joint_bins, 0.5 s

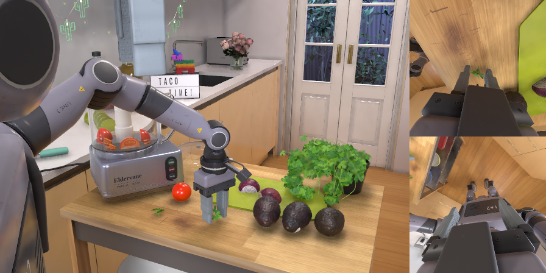R joints 165 -5 -117 57 -12 111 -122, 280 10 485, 0 0 -100, 0 -100 0, 94. L joints -62 139 23 70 -48 58 -67, 511 442 29, -1 1 -100, 94 34 -1, 36. Torso joints 409. Camera 211 -408 538, 29 90 -32, 95 -32 -2

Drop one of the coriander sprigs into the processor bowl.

128 128 128 128 128 128 128 255 180 117 114 133 121 170 119 98 128
